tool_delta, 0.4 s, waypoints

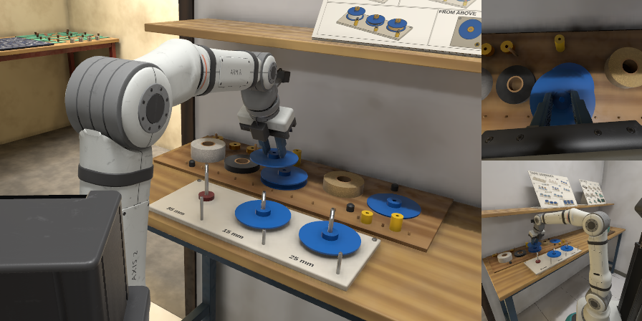R 86 355 928, 25 87 43, 87 0 -50, 29. Base. Camera 438, 1 38 92, 100 -3 0

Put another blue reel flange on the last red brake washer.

R391423401488500520489 B500500500
